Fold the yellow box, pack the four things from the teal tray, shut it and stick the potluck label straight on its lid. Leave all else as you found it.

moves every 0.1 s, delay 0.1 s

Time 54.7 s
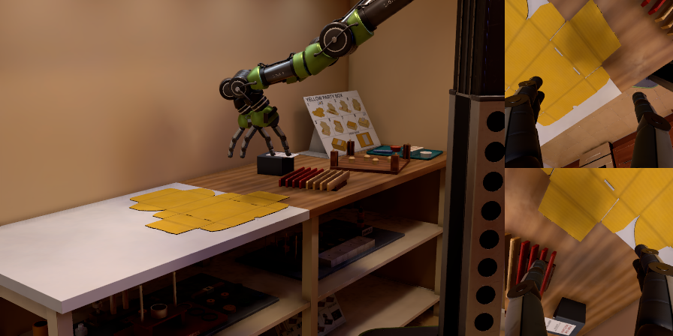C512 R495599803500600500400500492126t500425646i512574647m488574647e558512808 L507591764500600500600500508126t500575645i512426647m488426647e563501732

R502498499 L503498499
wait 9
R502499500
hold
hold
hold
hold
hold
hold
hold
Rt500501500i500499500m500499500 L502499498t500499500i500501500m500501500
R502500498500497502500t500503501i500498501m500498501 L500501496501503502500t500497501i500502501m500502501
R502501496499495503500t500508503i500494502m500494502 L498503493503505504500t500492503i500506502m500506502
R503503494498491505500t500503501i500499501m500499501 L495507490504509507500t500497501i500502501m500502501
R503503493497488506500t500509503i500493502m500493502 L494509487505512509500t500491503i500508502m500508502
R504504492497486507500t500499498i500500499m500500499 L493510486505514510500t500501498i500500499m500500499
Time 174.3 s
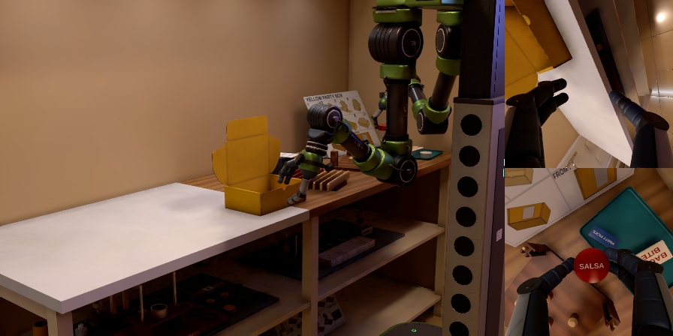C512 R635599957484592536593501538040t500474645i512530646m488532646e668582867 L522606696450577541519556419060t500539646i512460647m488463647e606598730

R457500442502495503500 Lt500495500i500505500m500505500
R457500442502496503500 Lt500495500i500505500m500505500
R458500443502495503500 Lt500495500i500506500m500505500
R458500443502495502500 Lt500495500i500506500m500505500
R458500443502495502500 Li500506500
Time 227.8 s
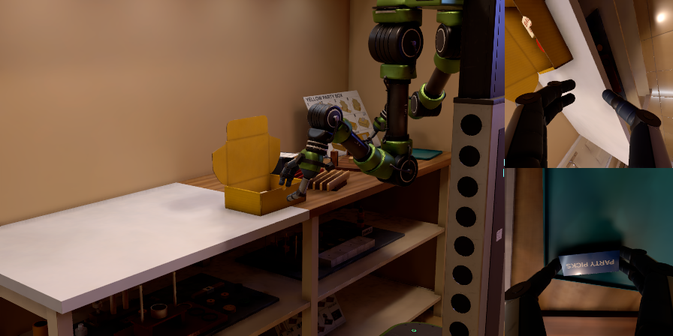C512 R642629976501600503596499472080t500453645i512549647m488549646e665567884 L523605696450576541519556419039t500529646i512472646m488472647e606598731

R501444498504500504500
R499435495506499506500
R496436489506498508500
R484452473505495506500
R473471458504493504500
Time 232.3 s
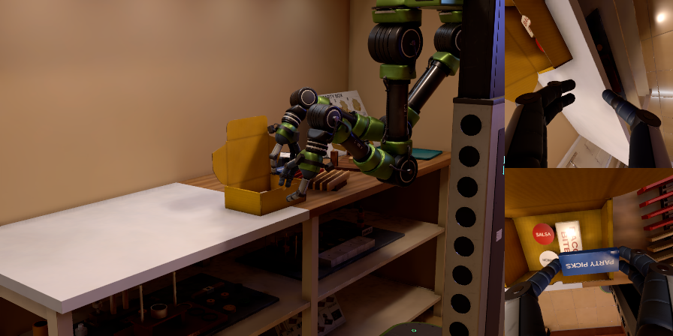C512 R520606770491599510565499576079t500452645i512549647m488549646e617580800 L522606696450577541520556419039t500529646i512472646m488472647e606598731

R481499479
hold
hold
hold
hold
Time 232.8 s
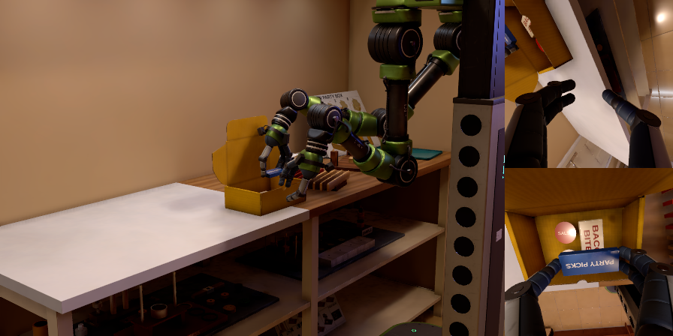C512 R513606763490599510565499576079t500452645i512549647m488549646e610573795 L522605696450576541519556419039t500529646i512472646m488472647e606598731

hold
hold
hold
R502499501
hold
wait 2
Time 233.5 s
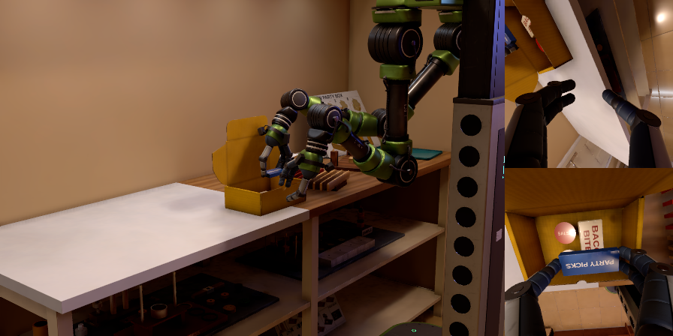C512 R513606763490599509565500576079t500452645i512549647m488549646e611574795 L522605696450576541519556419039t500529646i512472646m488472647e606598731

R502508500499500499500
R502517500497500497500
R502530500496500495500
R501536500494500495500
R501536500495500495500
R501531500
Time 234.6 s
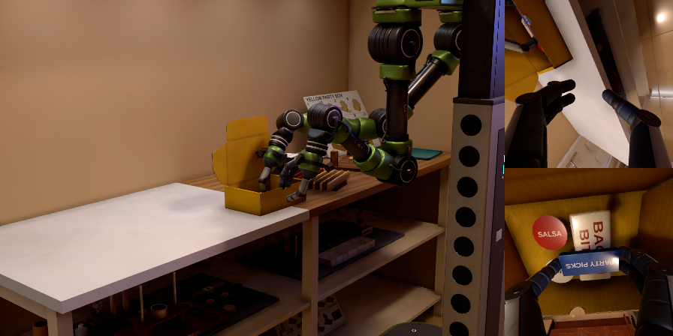C512 R514624763497600503565500576080t500452645i512549647m488549646e610574797 L522605696450576541519556419039t500529646i512472646m488472647e606598731

Rt500497500i500503500m500503500
Rt500496500i500504500m500504500
Rt500494500i500504500m500504500
Rt500496500i500502500m500502500
hold
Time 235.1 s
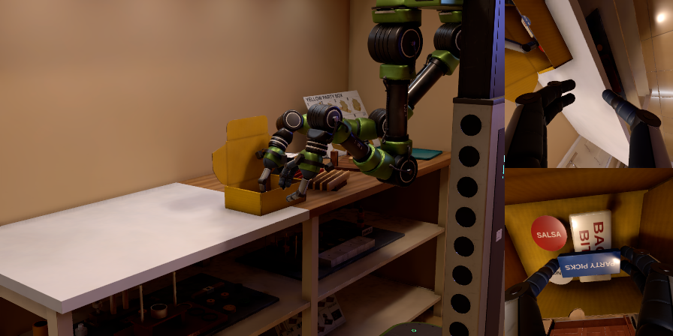C512 R513624763497600503565500576090t500447645i512554647m488554646e610574797 L522606696450576541519556419039t500529646i512472646m488472647e606598731

Rm500499500
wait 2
R501498500 L502498500
R502494500e499495500 L502494500e499496499
R502488500e499489500 L501488500e499490499
R502482500e499481500 L501482500e499482500
R501476500e498475500 L501476500e500477500
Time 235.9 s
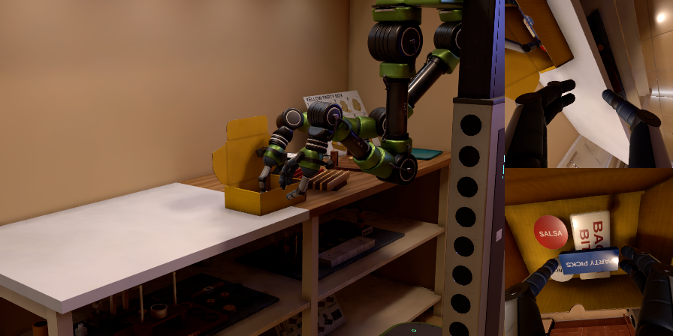C512 R514622763497600503565500576092t500445645i512554647m488554646e610573797 L522603696450576541519556419039t500529646i512472646m488472647e606597731

R501471500e498472500 L502471500e498474499
R501467500e498471500 L502467500e497473498
R501467501e498471500 L501467500e497473498
R501469500e499471500 L501470500e498473498
R501471500e499472500 L501472500e499473499
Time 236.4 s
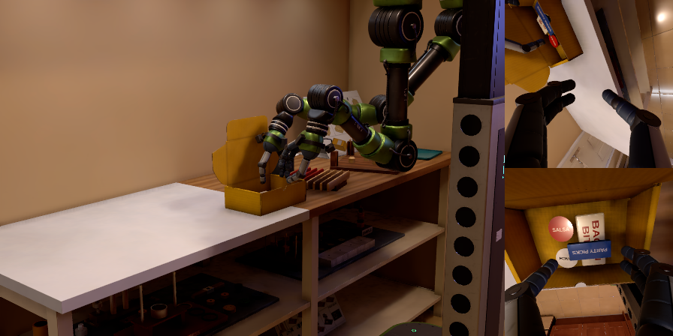C512 R514610763497600503565500576092t500445645i512554647m488554646e610562797 L523591696450576541519556419039t500529646i512472646m488472647e605587730

R502472500e499472500 L501472500e499473499
R502472500e499472500 L501471500e499473499
R502472500e499472500 L501471500e499473499
R501473500e499472500 L502473500e500473500
R501472500e498472500 L502473500e500473500
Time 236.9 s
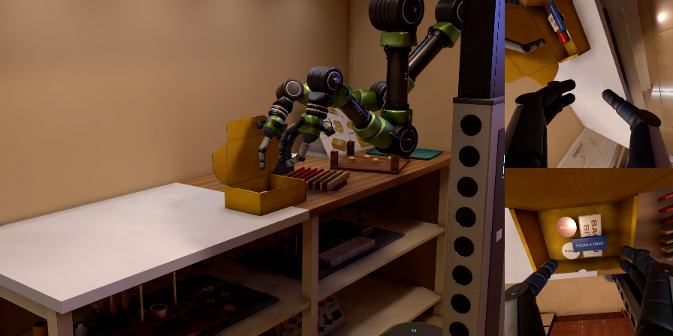C512 R514598763497600503565500576092t500445645i512554647m488554646e610550797 L522579696450576541519556419039t500529646i512472646m488472647e605575730

R501472501e498472500 L502473500e500473500
R502472501e499472500 L501472500e499473500
R502473500e499472500 L501472500e500473500
R502472500e499472500 L501472501e500473500
R502472500e498472500 L502472501e500473500
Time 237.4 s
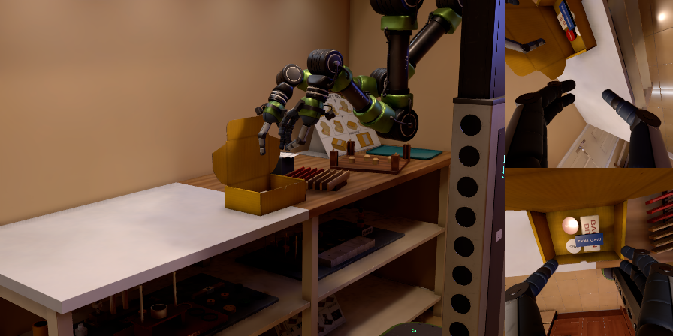C512 R514587763497600503565500576092t500445645i512554647m488554646e610539797 L522568696450576541519556419039t500529646i512472646m488472647e605563730

R501472500e498472500 L502473500e500473500
R501472500e498472500 L502472500e499473500
R501472500e498472500 L502473500e499473500
R502475500e499472500 L501475500e500473500
R502480500e499473500 L501480500e503474502
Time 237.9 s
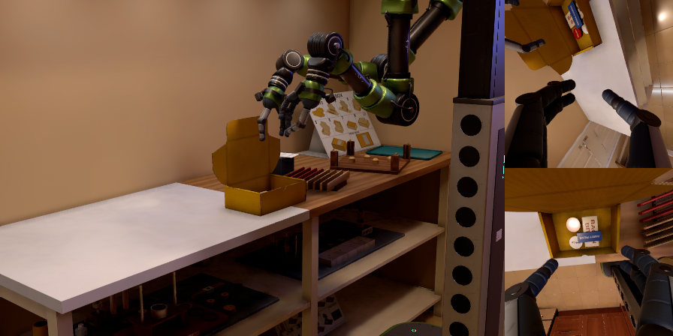C512 R513575763497600503565500576092t500445645i512554647m488554646e610527797 L522556696450576541519556419039t500529646i512472646m488472647e605552730

R502486500e499480500 L501486500e502481502
L502492500
hold
hold
R503498501500499500500t500501500i500499500m500499500
R509498505501495503500i500498500
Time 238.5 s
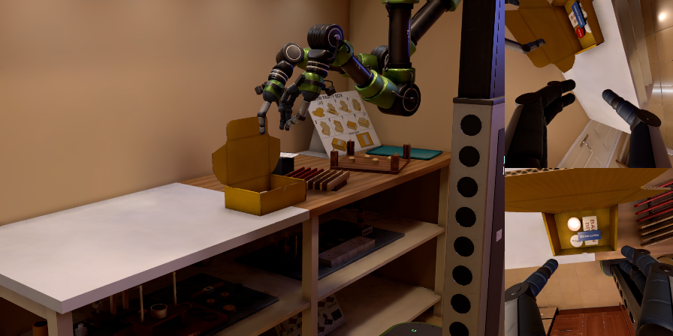C512 R514571763497600503565500576092t500445645i512554647m488554646e610520797 L522552696450576541519556419039t500529646i512472646m488472647e606545731

R519499511503489507500t500504500i500496500m500496500
R531500519505481512500t500505501i500497501m500496501
R540500527508475516500t500504500i500497500m500496500
R545501534510472517500t500503500
R547502540511471516500t500506500i500495500m500495500
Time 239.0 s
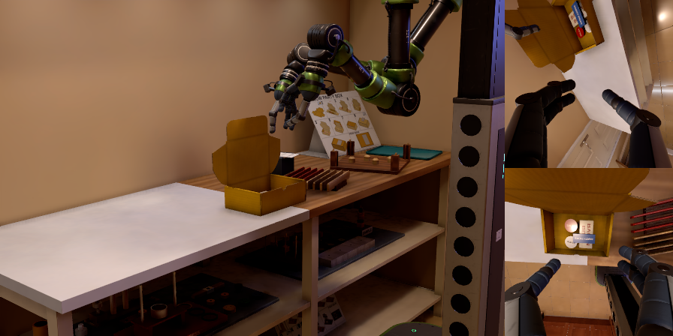C512 R521571768485599506550503587084t500449646i512551647m488550647e622530801 L522552696450576541519556419039t500529646i512472646m488472647e606545731

R546503545511472514500t500504500m500495500
R544503549511473513500t500505500i500495500m500495500
R542504554511475512500t500504500i500495500m500495500
R541505558511477511500t500505500m500495500
R539505563511480510500t500504500i500495500m500495500
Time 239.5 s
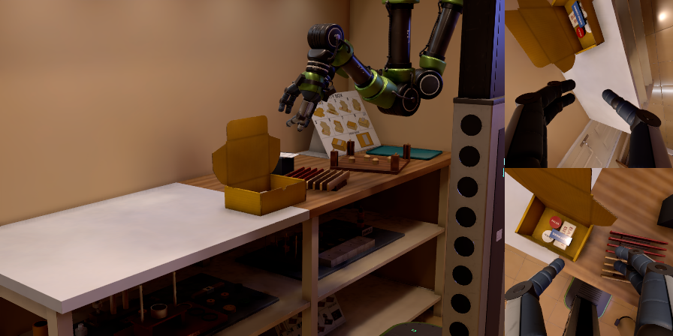C512 R539572788460591509511495599072t500455645i512545647m488544646e647542810 L522552696450576541519556419039t500529646i512472646m488472647e606545731

R538506567510482510500t500505500i500495500m500495500
R536506571508485509500t500504500i500495500m500495500
R534507573507487509500t500505500i500495500m500495500
R531507575506490508500t500504500i500495500m500496500
R528507576505492508500t500502500i500499500m500499500
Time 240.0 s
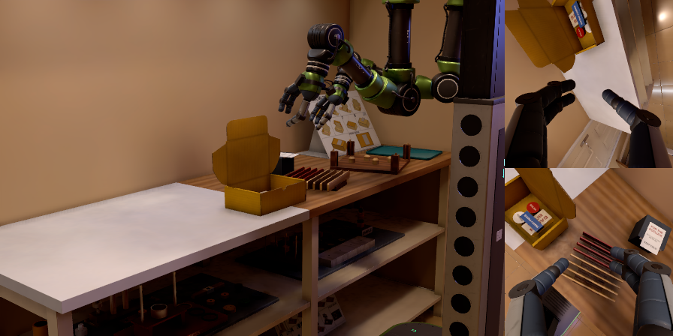C512 R554574816444583508487482598059t500462645i512538647m488537646e665545814 L522552696450576541519556419039t500529646i512472646m488472647e606545731

R526507577504493507500t500506499i500496499m500496499
R525508577503495507500t500505500i500495500m500495500
R523508578502496508500i500495500
R521509579502497508500t500504500i500495500m500496500
R519509580501497508500t500503500i500495500m500496500
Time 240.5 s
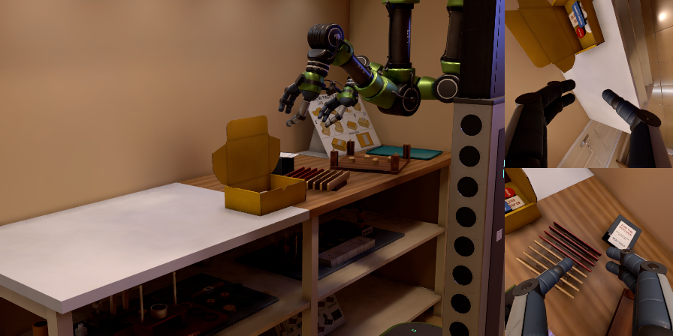C512 R564577848434575505479475595047t500468645i512532647m488532646e669545815 L522552696450576541519556419039t500529646i512472646m488472647e606545731

R518508579499497508500t500503500i500498500m500498500
R515507569498497507500i500497500m500498500
R512505555498497506500t500503500m500498500
R508503534t500507498i500494499m500495499
Rt500501500i500499500m500499500
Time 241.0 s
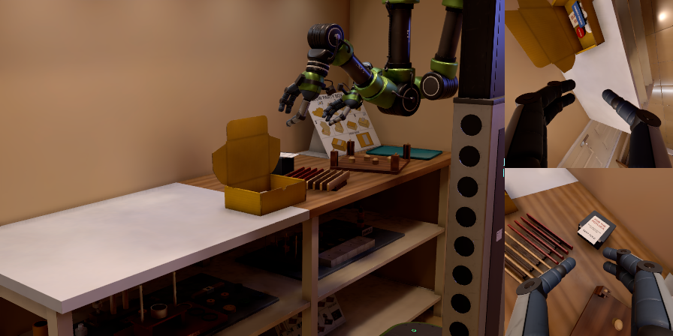C512 R570580878425567500477475594039t500472645i512528647m488528646e661543827 L522552696450576541519556419039t500529646i512472646m488472647e606545731

R502500504t500498500
Rm500501501
Rt500498501
hold
hold
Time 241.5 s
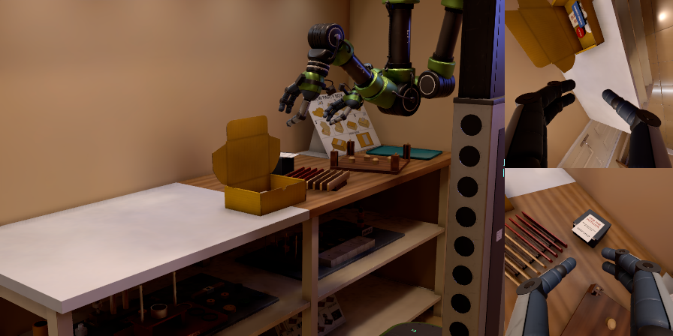C512 R571581882425566499477474594037t500472645i512527646m488527647e660543830 L523552696450576541519556419039t500529646i512472646m488472647e606545731

hold
B499505500
B496514500
B493525500
B491534499
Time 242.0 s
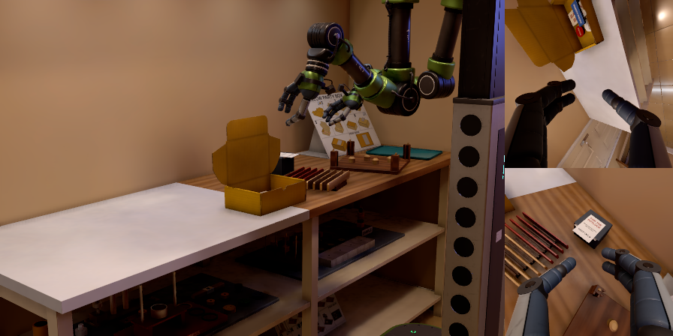C512 R571581881425566499477475594037t500472646i512527646m488527647e659543827 L522551695450577540519555419039t500529646i512472646m488472647e605545728

B489543499
B487551499
B485557500
B483561499
B483564499
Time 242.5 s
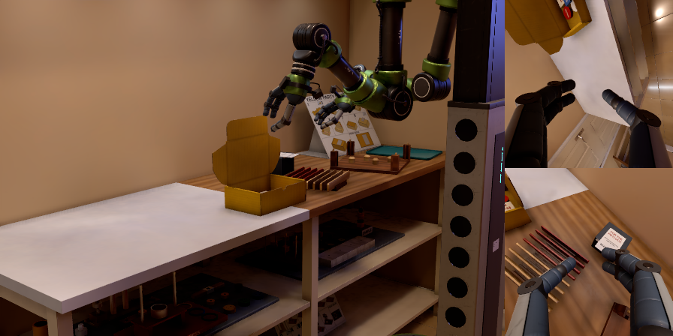C512 R559581856425566499477474594037t500472646i512527646m488527647e649543806 L510552669450576541519556419039t500529646i512472646m488472647e595545707

B483566499
B483566500
B483563499
B484559499
B485554499
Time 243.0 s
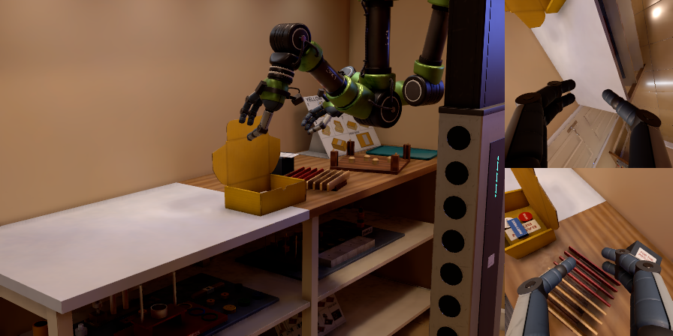C512 R545581824425566500477474594037t500472646i512527646m488527647e635543774 L495552638450576541519556419039t500529646i512472646m488472647e580545675

B487548500
B490540500
B492530500
B494520499
B497510500
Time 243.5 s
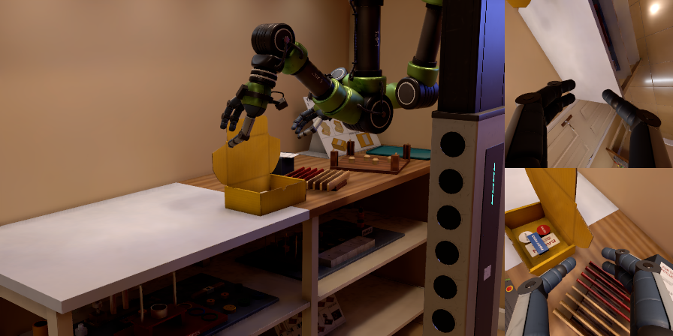C512 R536581804425566500477474594037t500472646i512527646m488527647e625543752 L486552617451576541519556419039t500529646i512472646m488472647e570545653

hold
hold
hold
hold
hold
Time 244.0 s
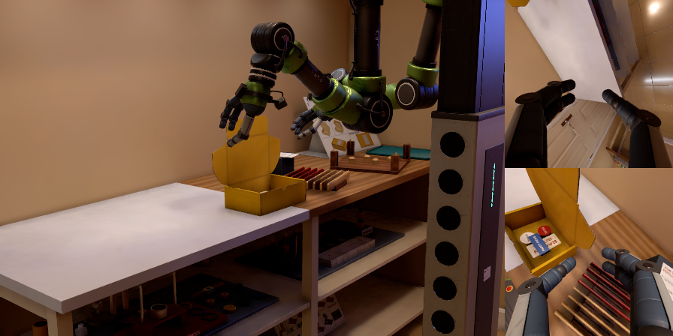C512 R536581804425566500477475594037t500472646i512527646m488527647e624543750 L486552617450577541519556419039t500529646i512472646m488472647e569545651

L494503508502502500500
L488505523504504500500
L480507541507507499500
L475509553509509499500
L471510559511509499500
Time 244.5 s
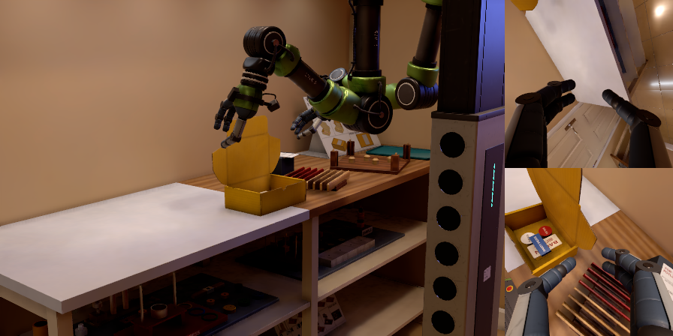C512 R536581803425566500477474594037t500472646i512527646m488527647e624543749 L481554625453575547515559421039t500529646i512472646m488472647e569545650

L470511561512509498500
L470511562512508497500
L471512562512507496500
L472512563513506495500
L474512564513505493500
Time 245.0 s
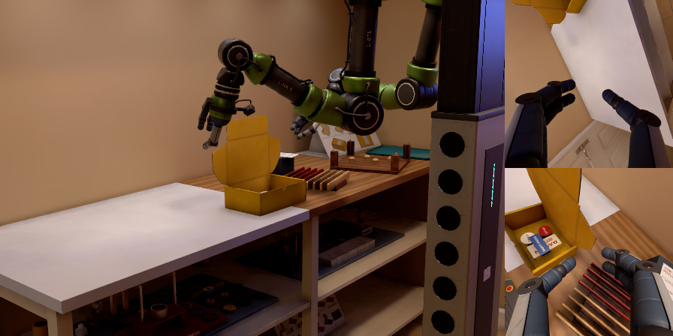C512 R536581803425566500477474594037t500472646i512527646m488527647e624543749 L468559652463567564509571430039t500529646i512472646m488472647e564545648

L475511565513503492500
L477511566512501490500
L479512566512499488500
L481512566512497486500
L485513566512495485500
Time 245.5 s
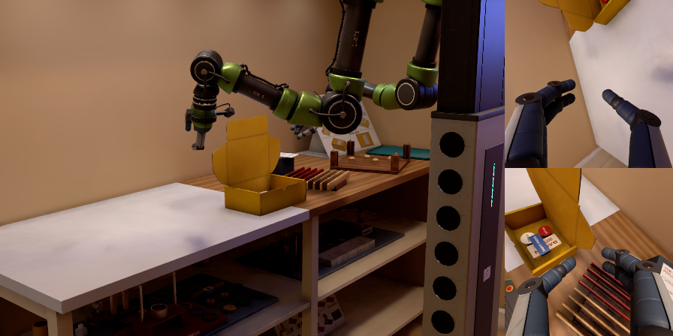C512 R536581803425566500477474594037t500472646i512527646m488527647e624543749 L458564680473559576518581444039t500529646i512472646m488472647e553544648

R499500501 L489512566511493483500
R490501506 L494512562510491482500
R480503511501500501500 L499511557509489480500
R472504515 L503511551508488480500
R470505516501501501500 L505511547507488479500
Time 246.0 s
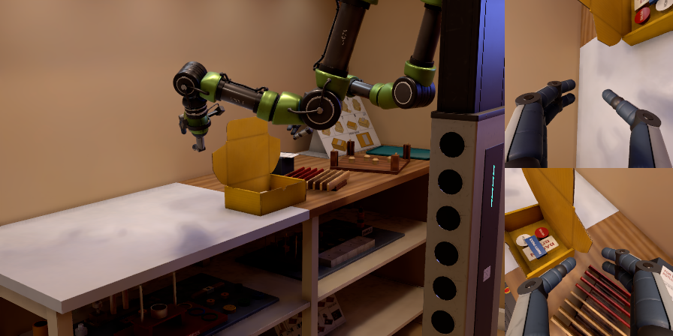C512 R531582805425566500477474594037t500472646i512527646m488527647e622542752 L454569707478553582545580460039t500529646i512472646m488472647e542542652

R479503511 L507511542505488479500
R490501505 L508511539503488479500t500499500m500501500
L510512534502488479500i500501501
L510512531501488479500
L511513528500488479500i500501500
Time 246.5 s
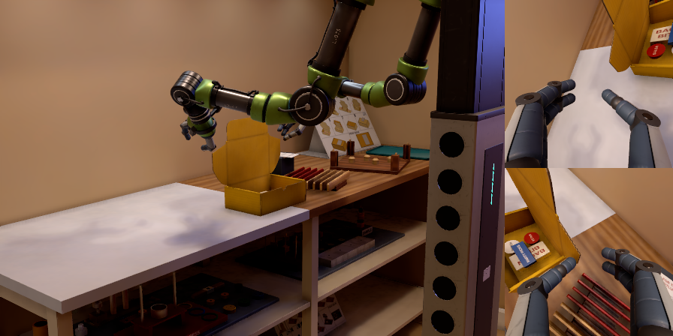C512 R524583809424565501478473594037t500472646i512527646m488527647e617540757 L456575725480555581573563475038t500528646i512473647m488473647e537540657

L511513526499489479500
L511514524498489479500
L511513520497490479500
L510512516497491482500
L509509511497493486500
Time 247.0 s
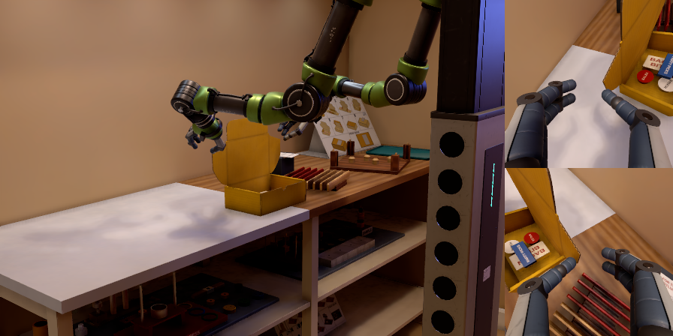C512 R524583809424565501478473594037t500472646i512527646m488527647e617540757 L461581735485562577592537488037t500528646i512474646m488473647e533538661

L506505506498496491500
L504502503
hold
hold
hold
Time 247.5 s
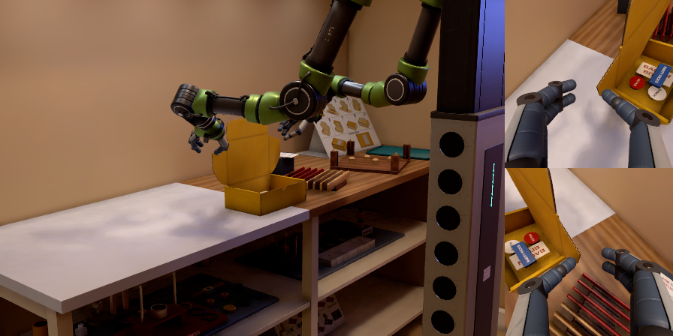C512 R525583809424565501478473594037t500472646i512527646m488527647e617540757 L463583738489565575596527491037t500528646i512474646m488473647e531537663

hold
hold
L500499499
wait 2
R498502497t500503500i500499500m500498500 L503501501t500499500i500501500m500501500
R495505495500499499500t500507498i500496499m500495499 L505504504500499500500t500497500i500503500m500503500
R492509492t500503499i500498500m500498500 L509508507t500494498m500504499
R489512490t500508498i500493499m500493499 L511511510500499499500t500496500m500503500
R488513488499499499500t500499500i500500501m500499500 L512513511499499499500t500495499i500503499m500504499
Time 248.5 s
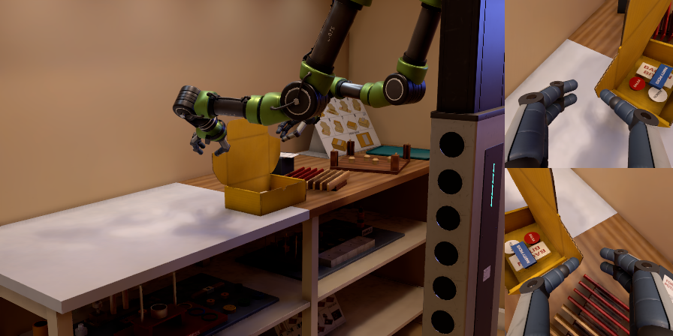C512 R523585807425566501477473594030t500477645i512524646m488524646e616540757 L464585739488565575596527492031t500524645i512476646m488476646e532538663

R488513487t500506499i500496499m500495499 L513514512499499499500t500491497i500508498m500508498
R490511489t500499502i500499501m500499501 L511512510t500499500i500501500m500501500
R492509490499499500500t500503499i500496499m500497499 L509509507t500494498i500505499m500505499
R495505494t500498502i500499501m500500501 L506505504t500504502i500499501m500498501
Rt500498500 Lt500498500i500502500m500502500
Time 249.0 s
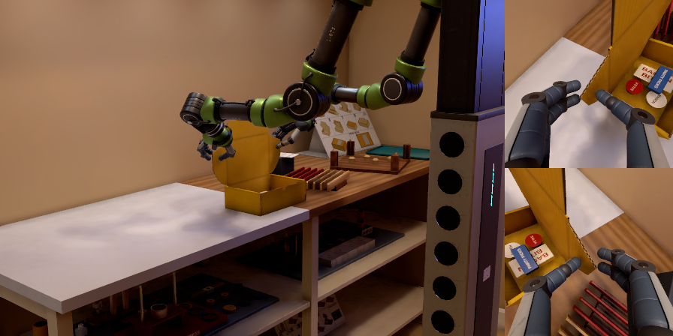C512 R518590803425567499476475594022t500481645i512520646m488520646e614539757 L468590744488566574596525493019t500518644i512481645m488481645e534538664

R500500499500500500500t500498501 Lt500504502i500498501m500498501
Rt500504500i500496500m500496500 Lt500498501i500502501m500502501
Ri500494500m500494500 Lt500497501i500503501m500503501
Rt500505500 Li500504500m500504500
Rt500505500i500495500m500495500 Lt500495500i500505500m500505500
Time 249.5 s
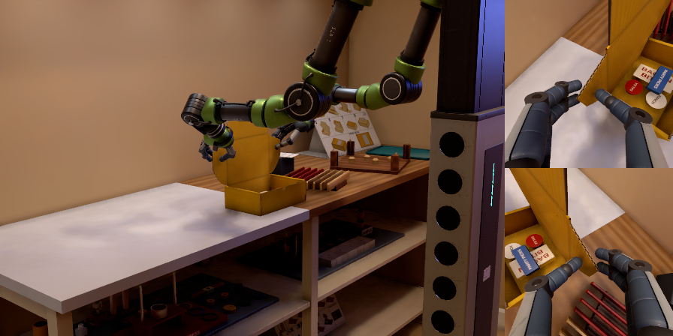C512 R517591803425567499476475594017t500482645i512517647m488516647e614539757 L469591744488566574596525493018t500517645i512482647m488482647e534538664

Rt500505500i500494500m500494500 Lt500495500i500505500m500505500
Rt500502500 Lt500495500i500505500m500505500
Rt500499500i500494500m500494500 Lt500495500i500505500m500505500
Ri500494500m500499500 Lt500499500i500505500m500501500
Ri500494500 Li500505500
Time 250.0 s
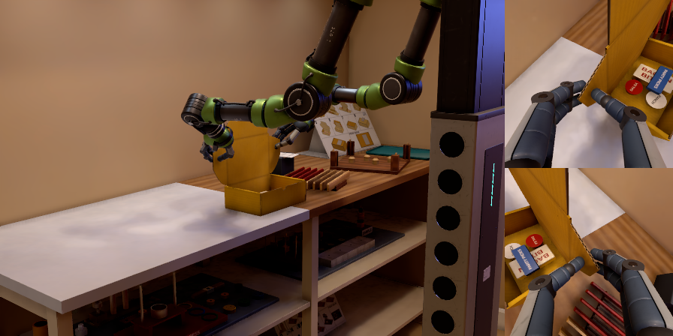C512 R517591803425567499476475594008t500485646i512509647m488510647e614539757 L468591744488566574596525493007t500511646i512489647m488487647e534538664

R501500499t500507498i500496498m500495498 Lt500501500i500505500m500500499
Rt500517493i500490494m500486494 Lt500498500i500501500m500503499
Rt500527486i500483490m500478489 Lt500488495i500507496m500511496
Rt500526485i500482490m500477488 Lt500478488i500515492m500519492
Ri500482490 Lt500472482i500521488m500523488
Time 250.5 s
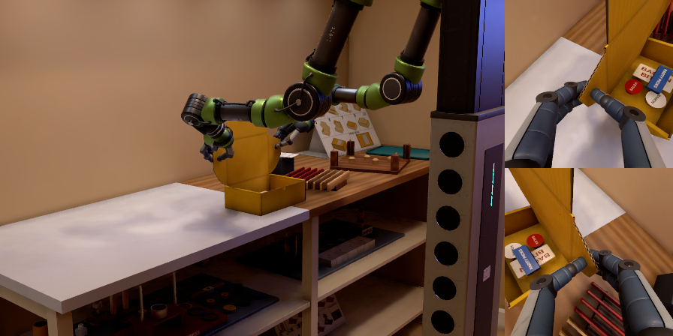C512 R517591802425567498476475594000t500489644i512504645m488507646e614539757 L469591744488566574596525493002t500510645i512494646m488488647e534538664

Lt500474484m500521489
Lm500521490
L500498499500499500500t500476486
hold
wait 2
R505499495498503499500 L505499496500498498500
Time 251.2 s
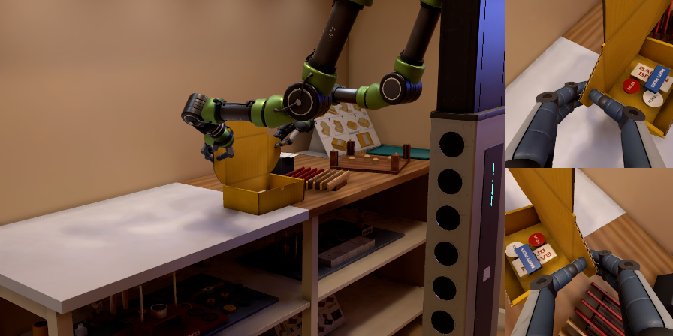C512 R517591802425567498476475594000t500490643i512503645m488507646e614539757 L469591744488567574597525493000t500508644i512494645m488490646e534538664

R508499490496505499500 L511499493499495496500
R511499484493509498500 L518499491499491493500
R511498481492513498500 L521498492499487491500
R509498481491516499500 L521498494501484491500
R505499482492518500500 L518499498501482492500
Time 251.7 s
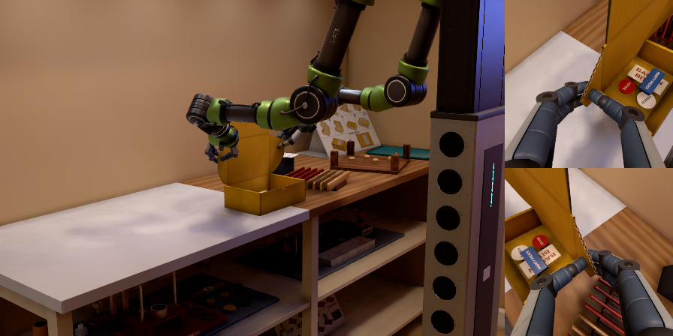C512 R520591799427568501484482597000t500491643i512503645m488507646e617541752 L473591742486569572598519501000t500507643i512494645m488490646e540540661

R502500484493519501500t500522488i500482490 L516500500502481493500
R501500485494520501500 L515500502502480494500
R500500486494520502500 L515500503503480495500
R500500486495520502500 L515500503503480496500t500478487i500521488m500518491
R500500486496520503500i500481489m500483491 L514500503504480496500
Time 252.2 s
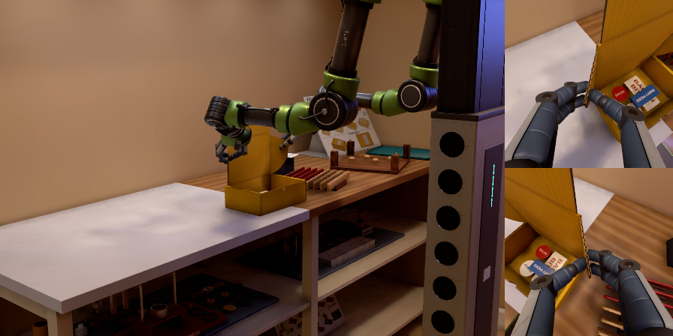C512 R522591794429569513508491599000t500490643i512504645m488505645e626544743 L478591741475569568596509526000t500507643i512494645m488492645e551544656

R499500485497520504500 L514500504504480497500
R498500486497520504500 L514501504504480498500
R498501486498520505500 L514501505505480499500
R498501486498520505500 L513501505506480499500
R498501486499520506500 L513502504506480500500t500477486i500522488m500516493
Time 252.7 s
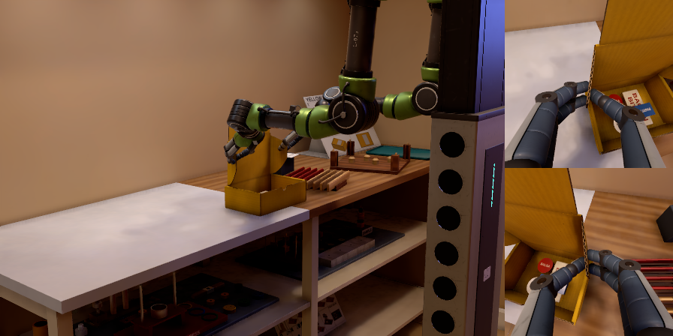C512 R522591789433568531540497591000t500490643i512504645m488504644e634545734 L483591742457568560583503556000t500507644i512494645m488493645e563545650

R497501487500520506500i500480489m500484493 L513502504506480501500
R498502487501519507500 L513502504507481502500
R500504486503514510500 L514504502509486504500
R505507486505507513500 L514507498512493507500
R509510487507501516500 L514511493514500510500
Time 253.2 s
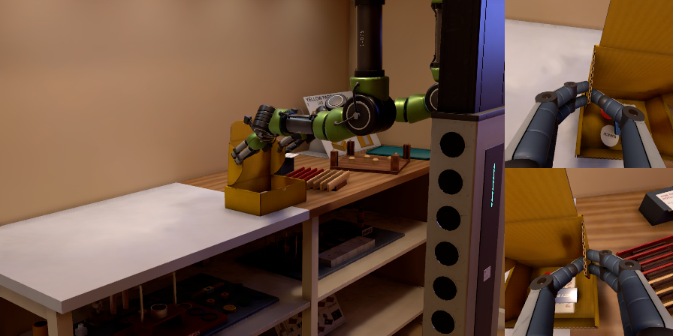C512 R521592784439562549564502577000t500490644i512504645m488504644e642545730 L487592744441562551564497577000t500507644i512494645m488493644e571545643

R512513488509496517500 L513513490515504512500
R513514490510494517500 L512514489515506513500
R512516492511492517500t500524486m500486493 L511515490515507514500
R511517492512492516500 L510516491515508514500m500514494
R510518493512493516500 L509517492514507515500
